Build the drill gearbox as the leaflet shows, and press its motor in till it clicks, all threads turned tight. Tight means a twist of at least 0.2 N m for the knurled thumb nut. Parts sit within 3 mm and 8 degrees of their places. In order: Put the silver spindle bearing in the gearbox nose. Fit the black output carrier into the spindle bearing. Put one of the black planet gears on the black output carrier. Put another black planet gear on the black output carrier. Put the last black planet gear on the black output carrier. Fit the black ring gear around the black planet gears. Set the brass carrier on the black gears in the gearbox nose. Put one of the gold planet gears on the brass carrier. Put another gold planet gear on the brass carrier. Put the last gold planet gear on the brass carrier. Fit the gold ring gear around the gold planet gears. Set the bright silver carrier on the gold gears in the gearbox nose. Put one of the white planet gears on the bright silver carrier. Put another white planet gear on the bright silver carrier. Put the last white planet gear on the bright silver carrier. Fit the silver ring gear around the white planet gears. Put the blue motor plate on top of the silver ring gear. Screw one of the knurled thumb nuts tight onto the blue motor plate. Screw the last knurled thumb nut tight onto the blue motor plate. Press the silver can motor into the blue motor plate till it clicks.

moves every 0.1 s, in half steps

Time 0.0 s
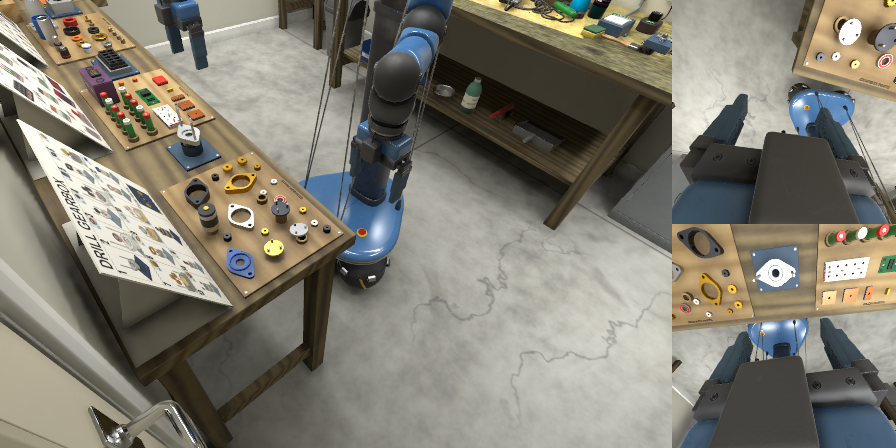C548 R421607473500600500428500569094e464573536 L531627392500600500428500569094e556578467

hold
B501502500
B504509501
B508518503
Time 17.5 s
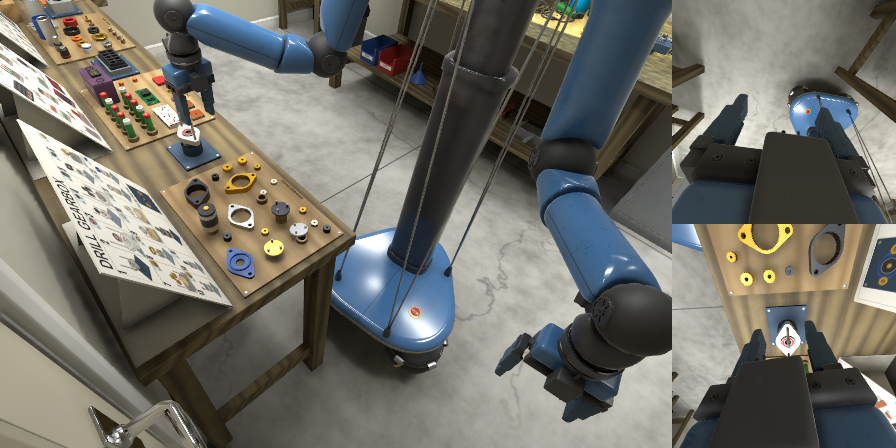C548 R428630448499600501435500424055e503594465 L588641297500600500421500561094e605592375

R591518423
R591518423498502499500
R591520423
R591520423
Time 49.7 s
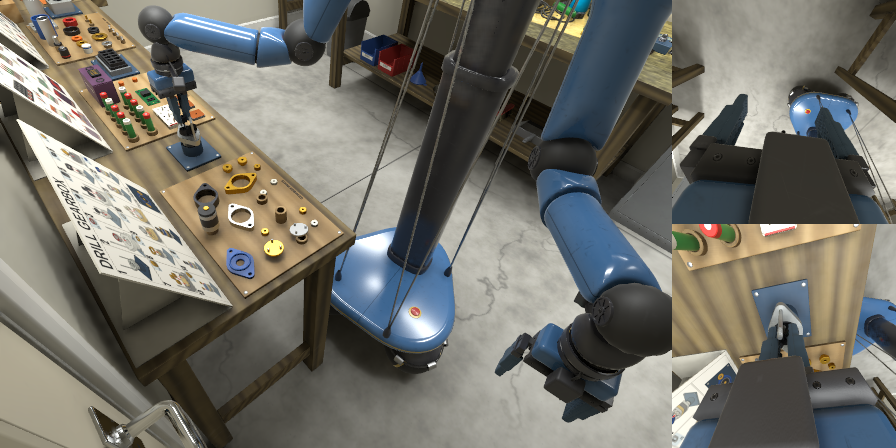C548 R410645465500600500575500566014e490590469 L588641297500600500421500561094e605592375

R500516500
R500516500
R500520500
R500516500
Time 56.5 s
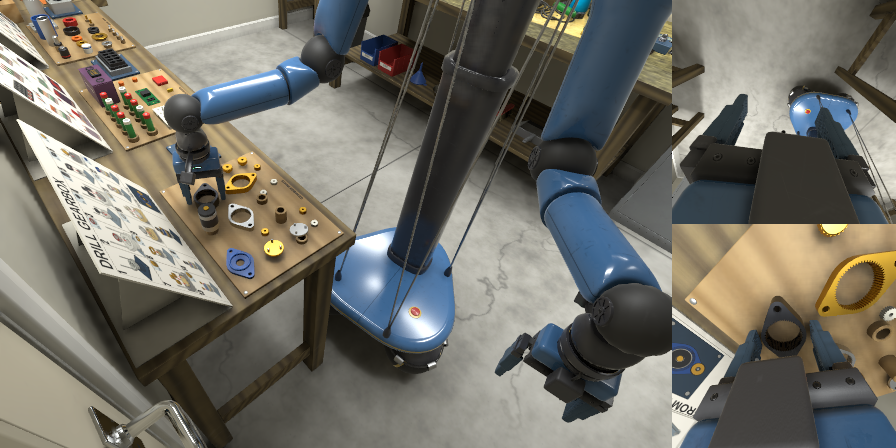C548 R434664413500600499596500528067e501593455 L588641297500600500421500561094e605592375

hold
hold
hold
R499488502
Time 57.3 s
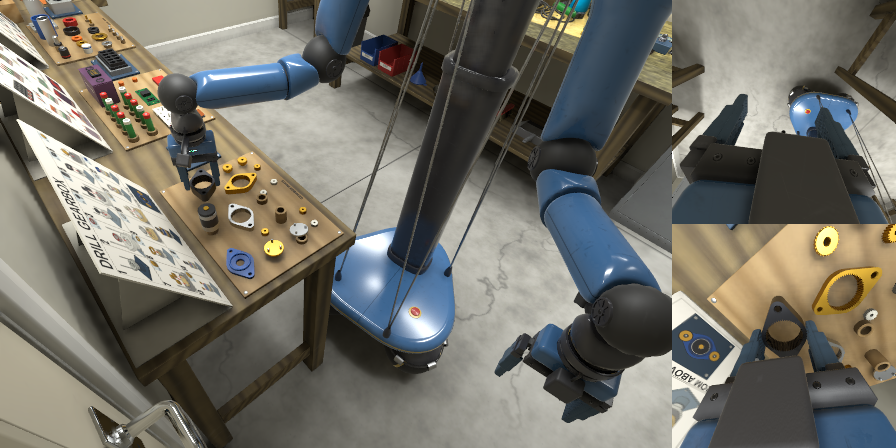C548 R433655416500600500595500531057e502593457 L588641297500600500421500561094e605592375

R468416576500480500500
R465422581500480500500
R464426583502480501500
R461430586502478501500
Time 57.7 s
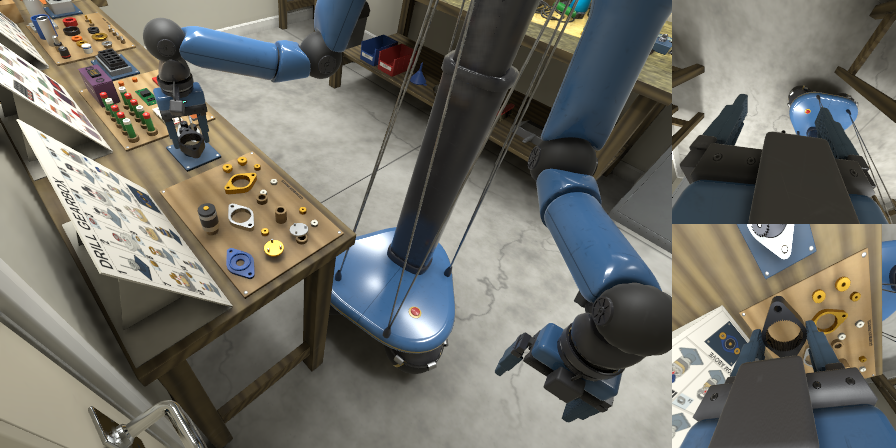C548 R426637433500600499589501545057e499593461 L588641298500600500421500561094e605592375

R459438592502476499500
R460454596501476498500
R460472595500476500500
R466494575501480502500
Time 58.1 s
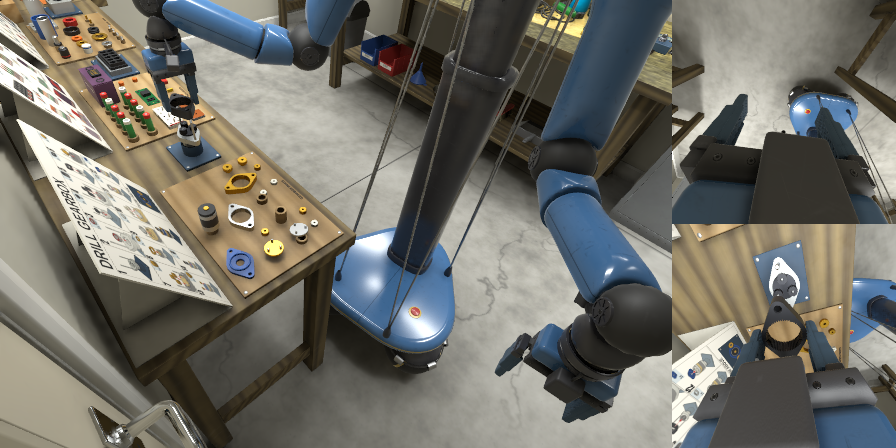C548 R416626455500600499579500562057e492590466 L588641297500600500421500561094e605592375

R480516544502488501500
R492522520
hold
R500500500
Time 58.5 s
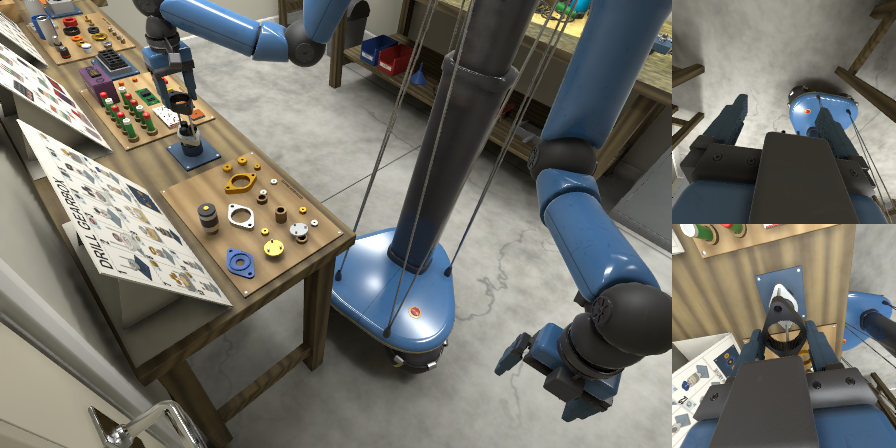C548 R413629462500600500575500566057e490590468 L588641297500600500421500561094e605592375

hold
hold
R500502500
R500508500
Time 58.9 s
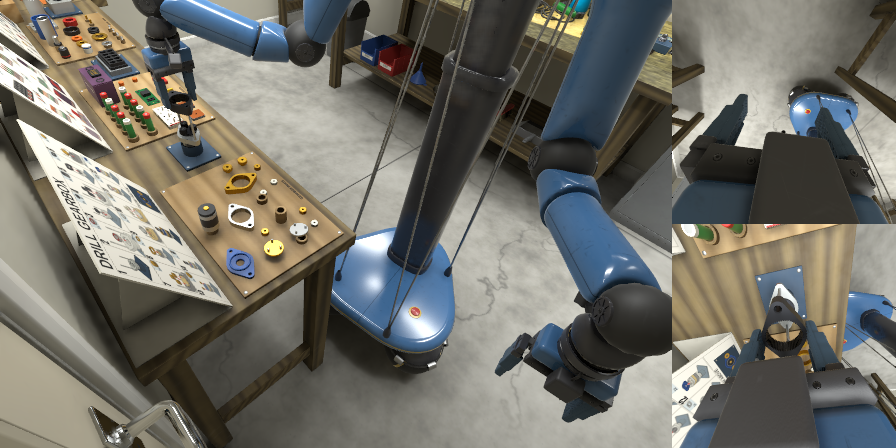C548 R413629462500600500575500566057e491590468 L588641297500600500421500561094e605592375

R502512501
R502516501
R502528501
R502542501
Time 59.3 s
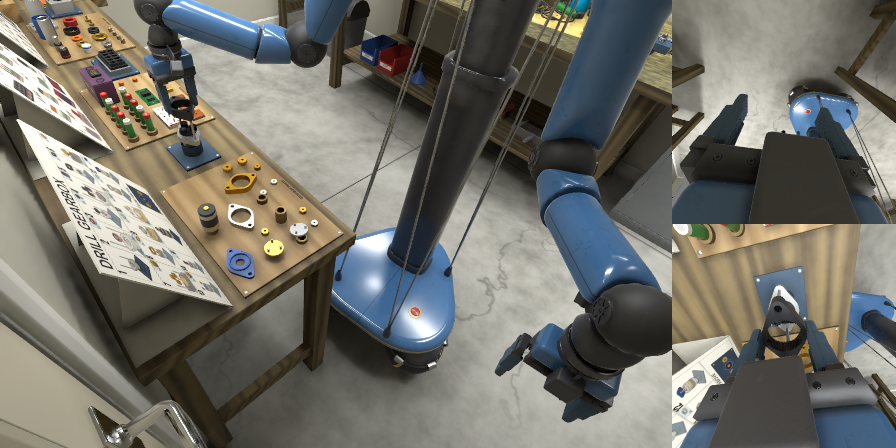C548 R413634462500600500575500566057e492591468 L588641297500600500421500561094e605592375

R500546500
R500542500
R500536500499498502500
R500532500
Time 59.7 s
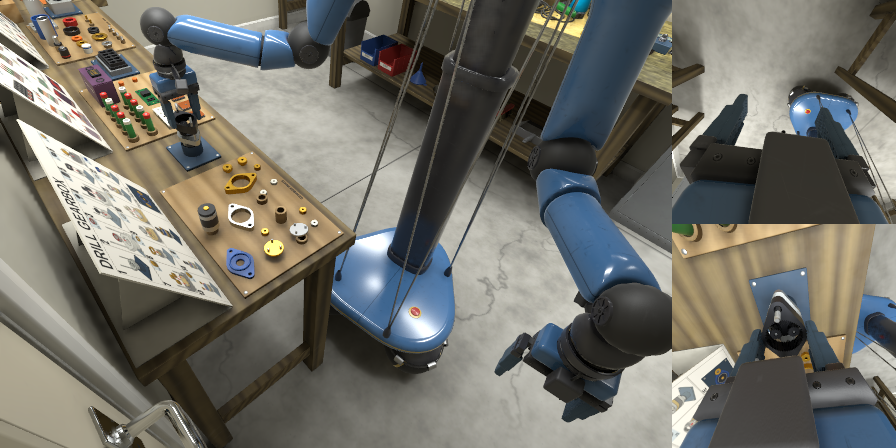C548 R413643462500600500575500566057e493591468 L588641297500600500421500561094e605592375

R500524500
R500516500
hold
R502500501
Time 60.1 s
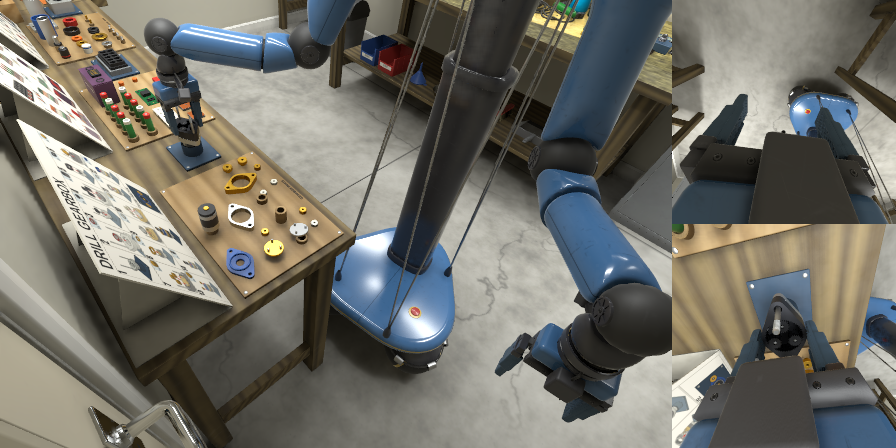C548 R413649462500600500575500567057e493591468 L588641297500600500421500561094e605592375

hold
hold
R500500500500500500510
R500500500500500500509
hold
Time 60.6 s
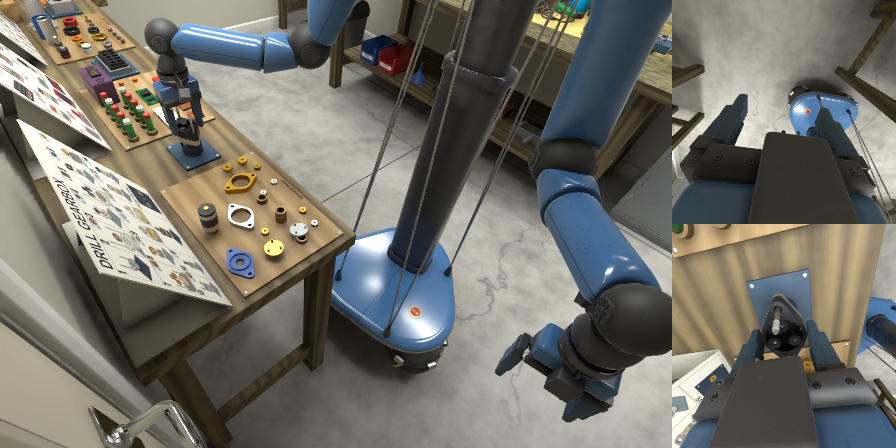C548 R413649462500600500575500567066e493591468 L588641297500600500421500561094e605592375

hold
hold
hold
R500488500
R500466500
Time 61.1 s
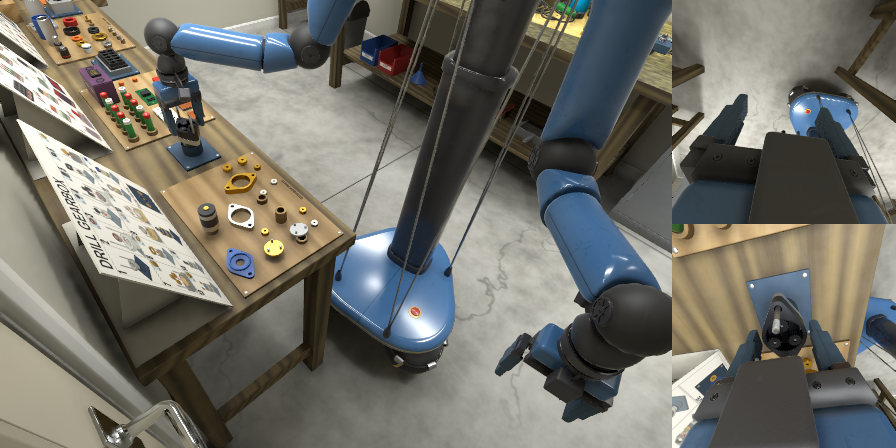C548 R413648462500600500575500567066e493591468 L588641297500600500421500561094e605592375

R503440497
R509418492
R523426472
R545456441
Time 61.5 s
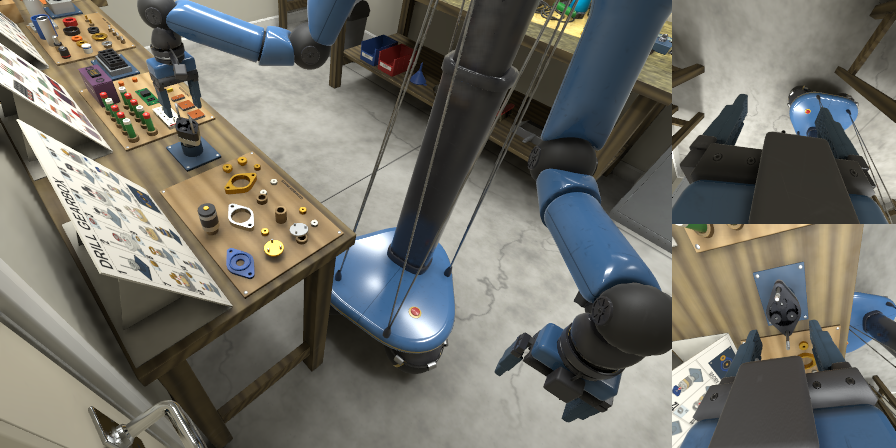C548 R416632459499600500575501566066e494591467 L588641298500600500421500561094e605592375

R565486419
R574506410
R575516406
R573520405
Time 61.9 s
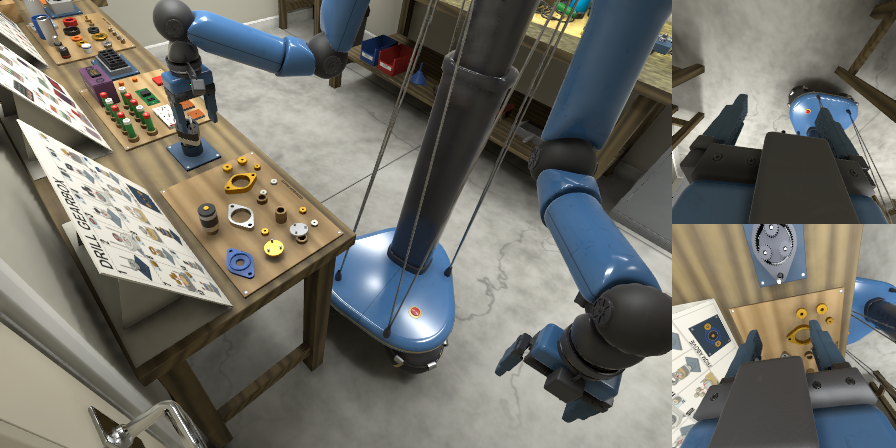C548 R431632439499600501575500567066e505594463 L588641297500600500421500561094e605592375

R573522405
R575522406
R575522406498498499500
R575522406
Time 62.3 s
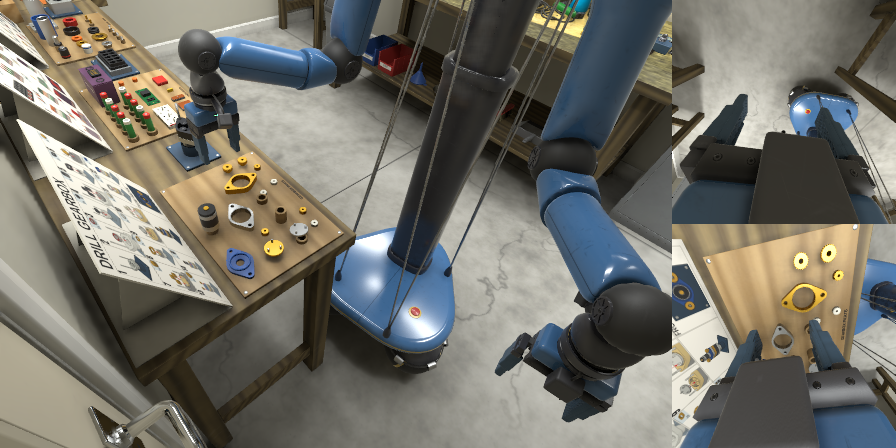C548 R447637418499600500574500567066e513596462 L588641297500600500421500561094e605592375

R575522406
R573524405
R573524405
R574522403
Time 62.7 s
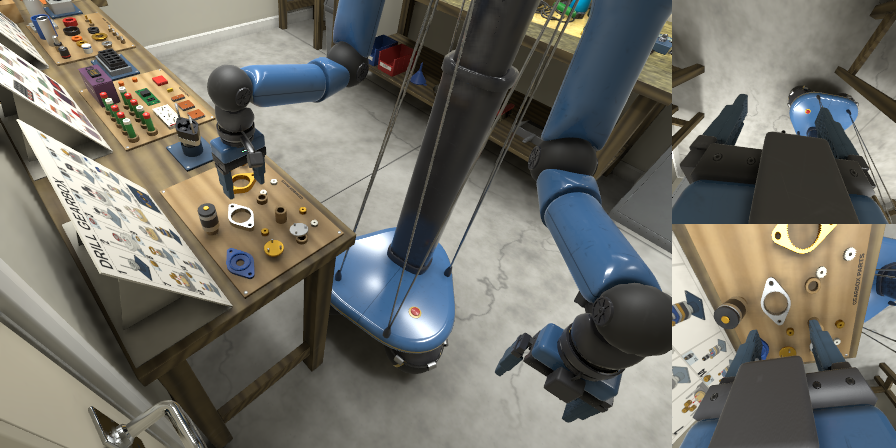C548 R464642398499600501574500567066e515596458 L588641297500600500421500561094e605592375

R572526407
R569532412499498498500
R553538430
R531542459498500499500
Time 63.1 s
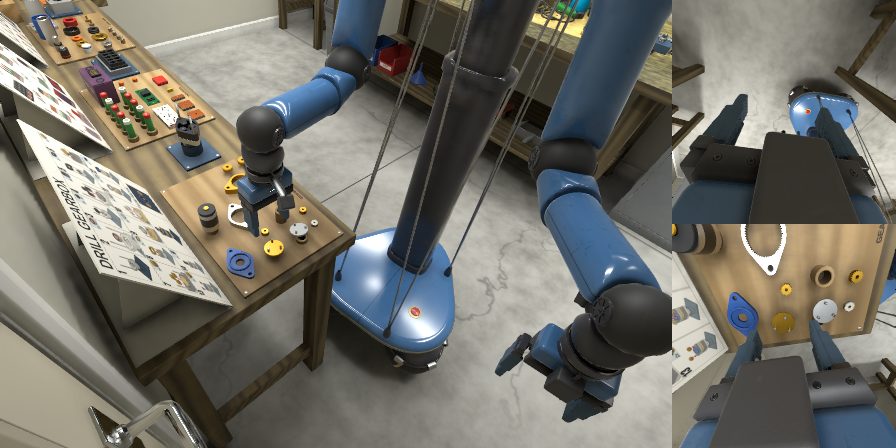C548 R477647380500600501573500568066e515594450 L588641297500600500421500561094e605592375

R514534483
R504514495
R500502500
hold
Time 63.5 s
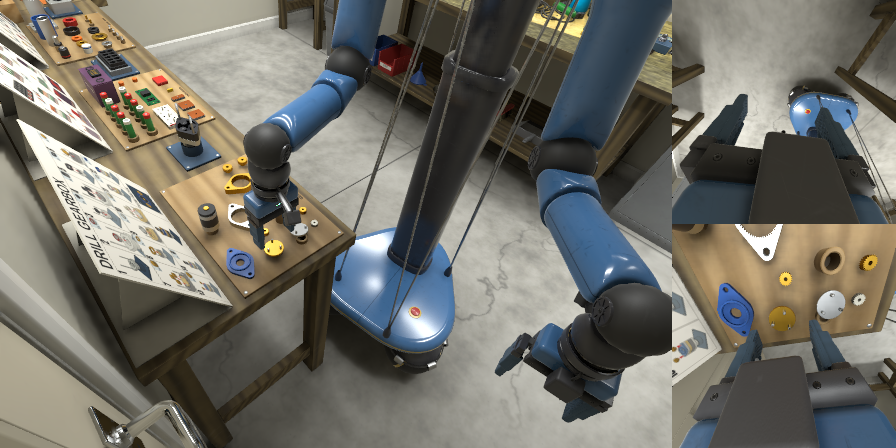C548 R480653377500600500574500568066e515594449 L588641297500600500421500561094e605592375

hold
R496516499500500500489
R494534498
R496540499
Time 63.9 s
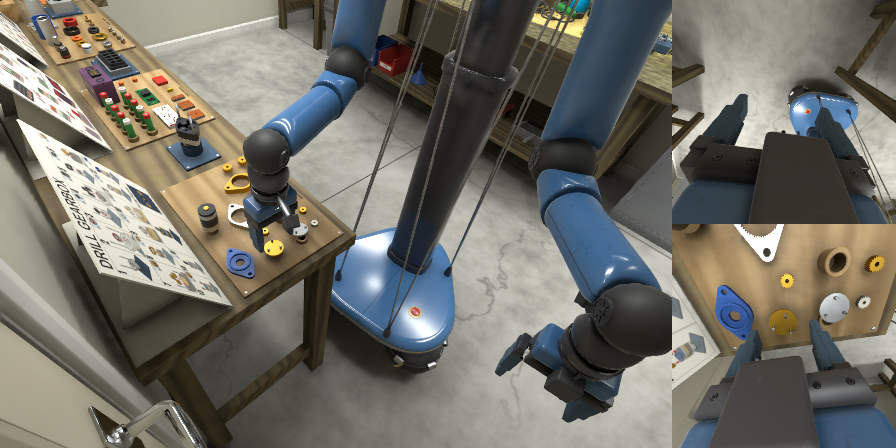C548 R480656377500600500574500568066e515594448 L588641297500600500421500561094e605592375

R498536501
R499528502
R502520501
R502510501
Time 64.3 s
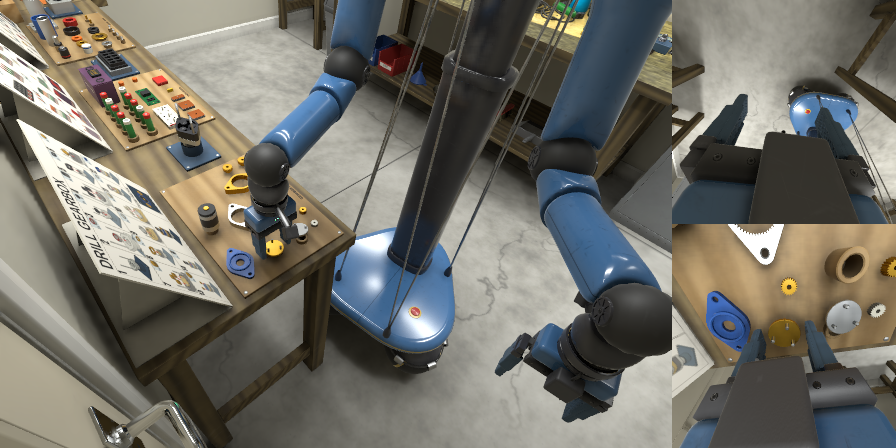C548 R479663377500600500574500568055e515594448 L588641297500600500421500561094e605592375

hold
R500500500
hold
R500498500500500500476
hold
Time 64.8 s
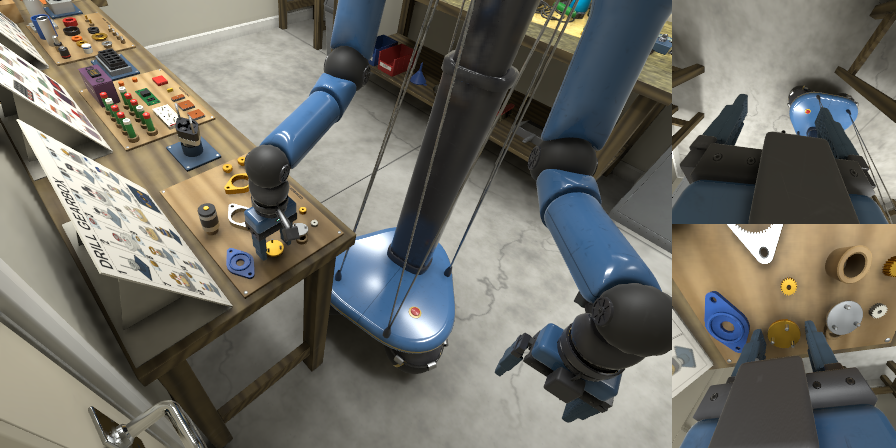C548 R479664377500600500574500568055e515594448 L588641297500600500421500561094e605592375

R500500500
hold
hold
hold
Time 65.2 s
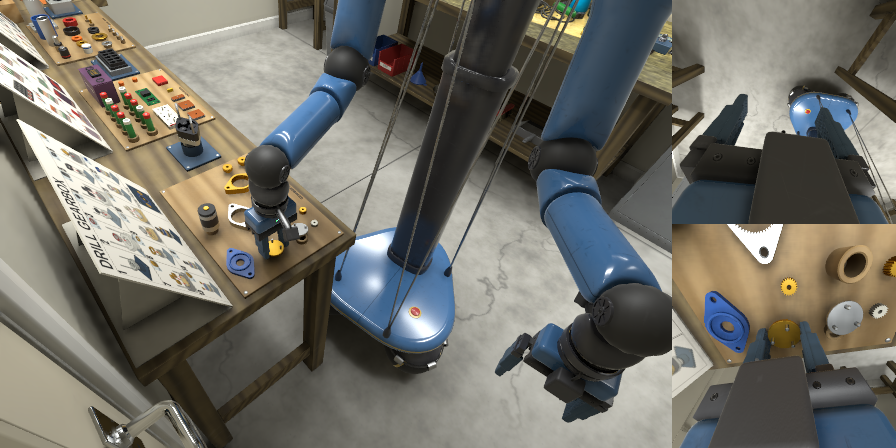C548 R479664377500600500574500568042e515594448 L588641297500600500421500561094e605592375

R499496502
R497478503
R493458510500498500500
R472448537500494500500
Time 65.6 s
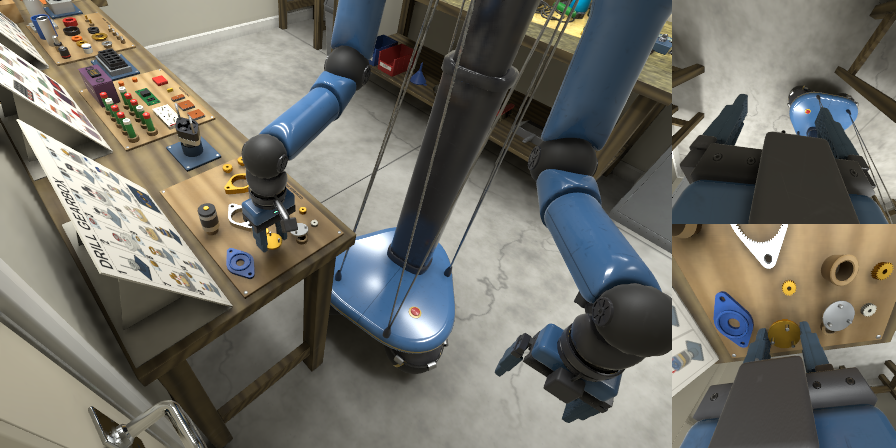C548 R478658379500600500573500569042e515594449 L588641297500600500421500561094e605592375

R450448566500492500500
R437456583500490500500
R431462590502488501500
R428464591502488501500
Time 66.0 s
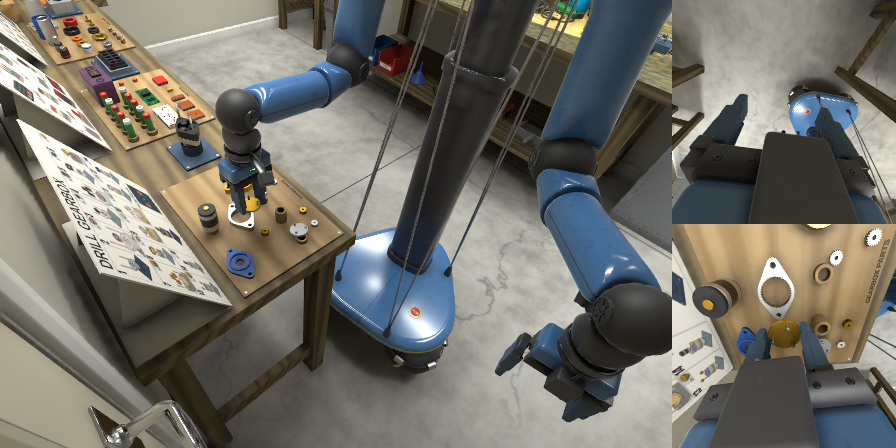C548 R463648397500600499567501574042e515596457 L588641298500600500421500561094e605592375

R430466591502488501500
R429466589502488501500
R429466589502488501500
R428466591502488501500
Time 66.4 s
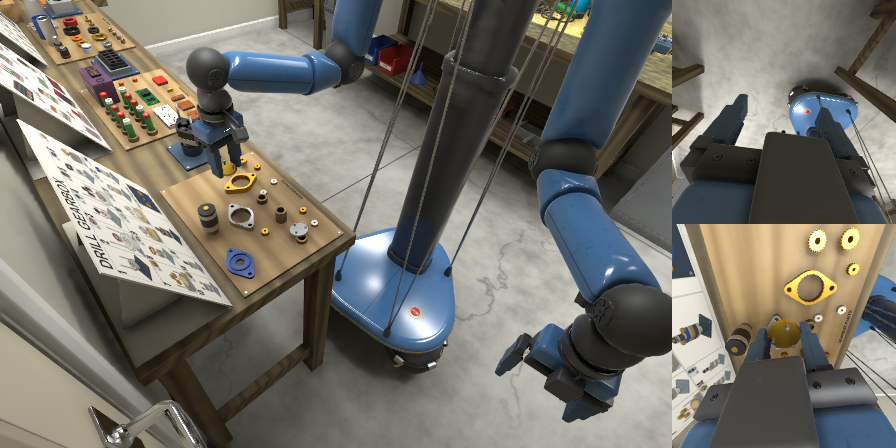C548 R448640417500600499560500580042e513596461 L588641297500600500421500561094e605592375

R428468593502488501500
R428466593502490501500
R428466591502490501500
R428468591500488500500
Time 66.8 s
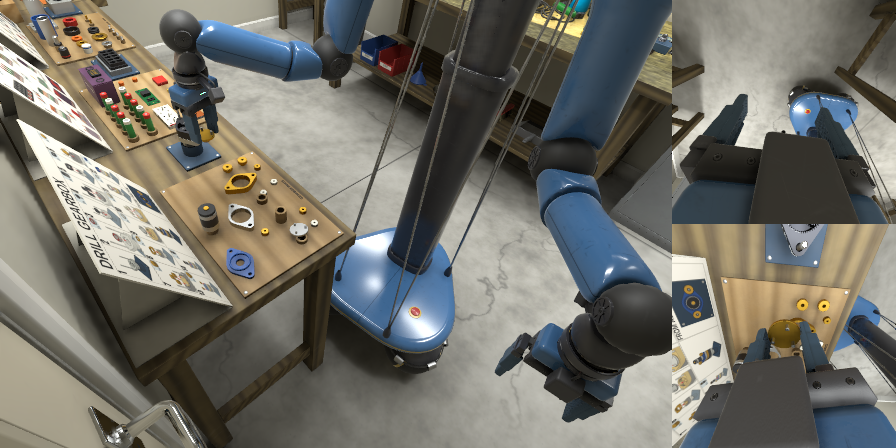C548 R434634435500600500554500584042e506595463 L588641297500600500421500561094e605592375

R428470593500488500500
R426476592502488501500
R429486589502488501500
R445512571501490502500
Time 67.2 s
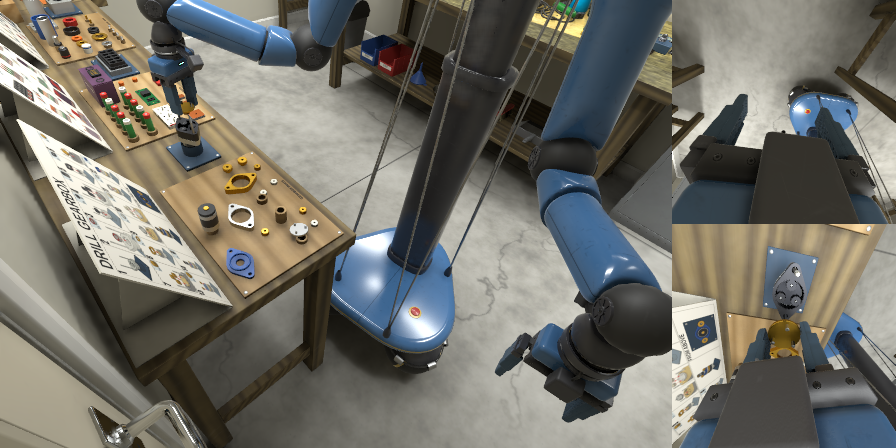C548 R416629457500600499545500589042e494591466 L588641297500600500421500561094e605592375

R462536549501494502500
R482546524
R496544505
R500526500
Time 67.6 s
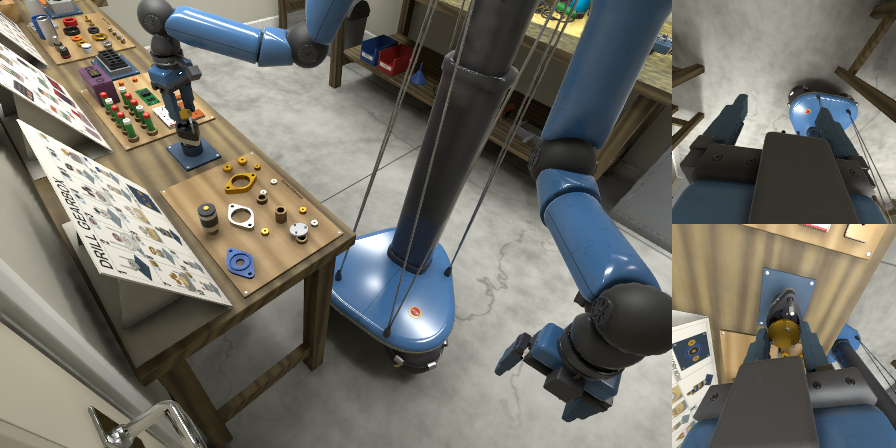C548 R413639462500600500543500590042e492591468 L588641297500600500421500561094e605592375

hold
hold
R502510501
R504522501
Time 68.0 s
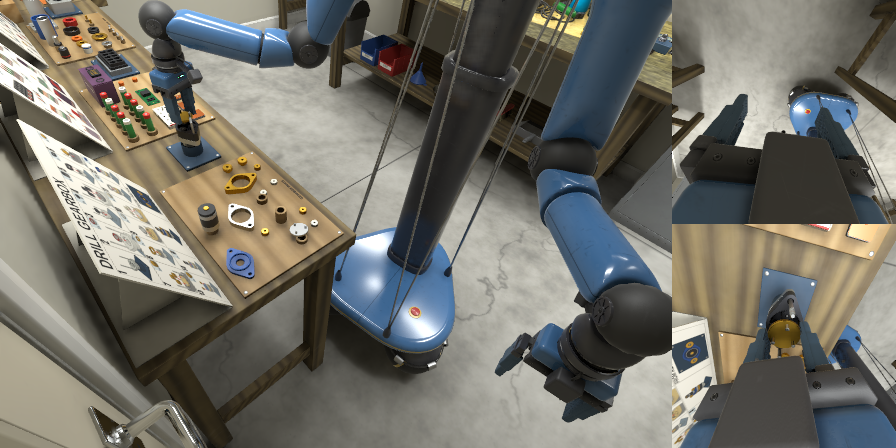C548 R413641462500600500543500590042e492591468 L588641297500600500421500561094e605592375

R502522501
R500516500
R500516500
R500518500
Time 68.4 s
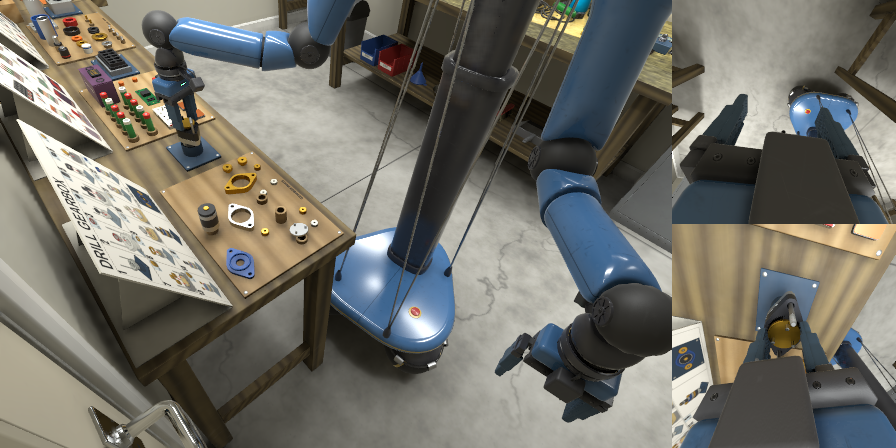C548 R413646462500600500543500590042e493591468 L588641297500600500421500561094e605592375

R500512500
hold
hold
R500500500
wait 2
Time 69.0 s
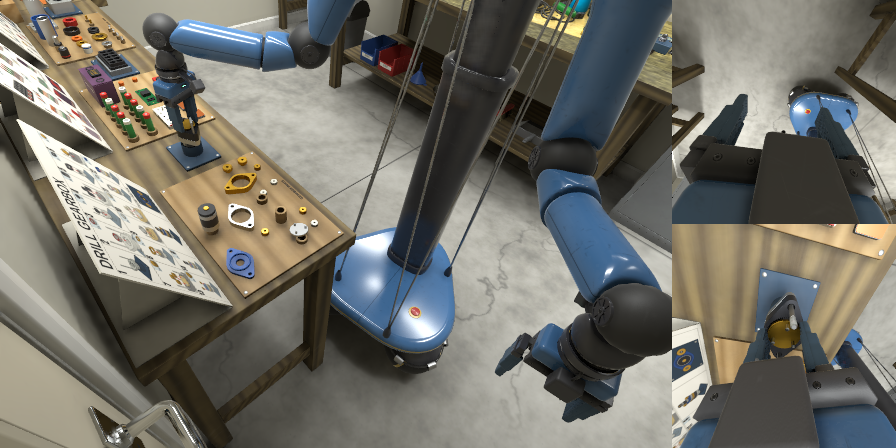C548 R413646462500600500543500590042e493591468 L588641297500600500421500561094e605592375

hold
R500500500500500500510
R500500500500500500509
hold
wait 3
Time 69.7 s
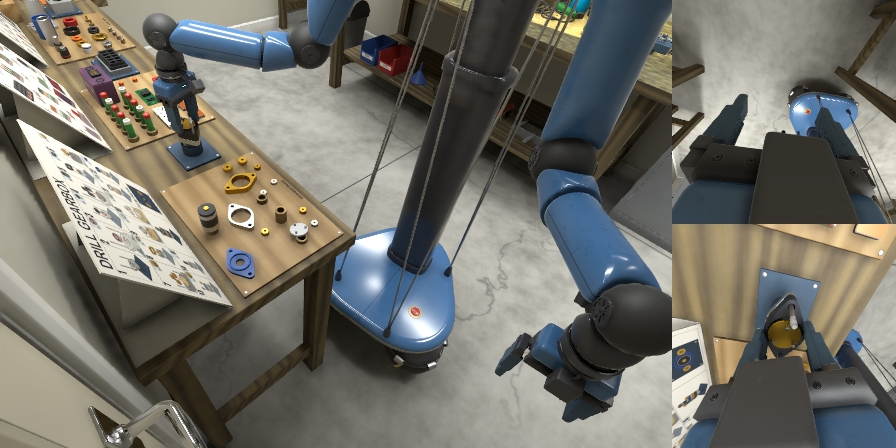C548 R413646462500600500543500590051e493591468 L588641297500600500421500561094e605592375

R500492500
R500472500
R502452499
R511436497500496500500
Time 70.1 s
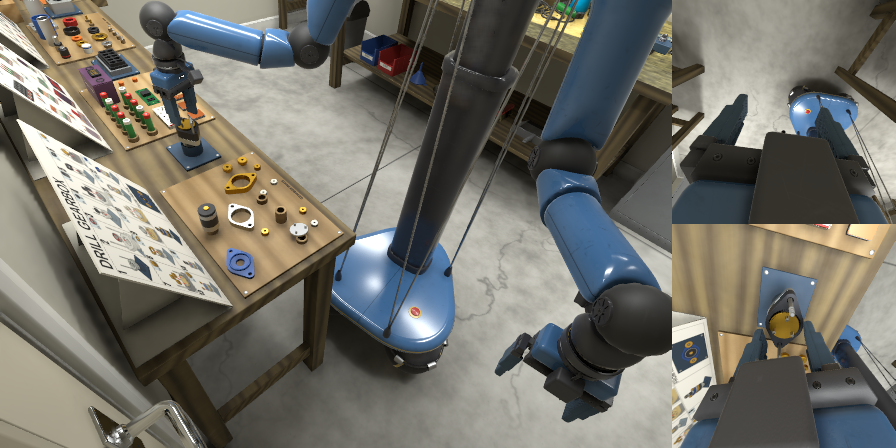C548 R414639462500600500543500590051e493591468 L588641297500600500421500561094e605592375

R532440491500490500500
R567470479501480498500
R593502470501472498500
R604526467500468500500
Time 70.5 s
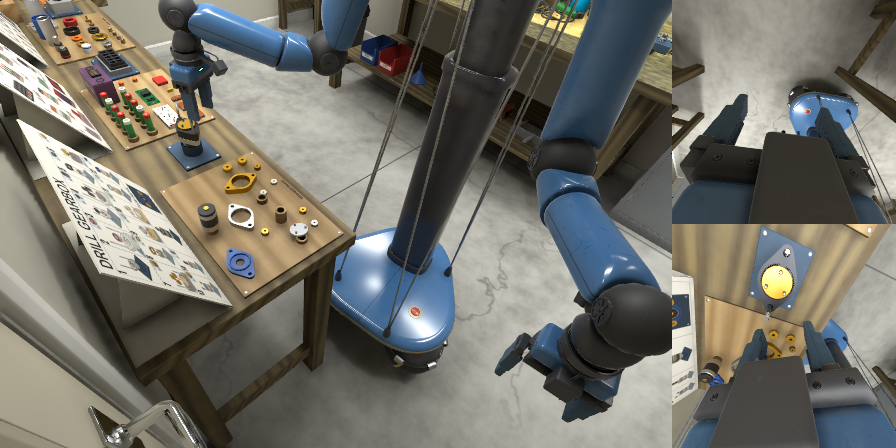C548 R429634457500600500527500596051e503594468 L588641297500600500421500561094e605592375

R607542466498468499500
R604552467498470499500
R599558470501472498500
R590562473501472498500
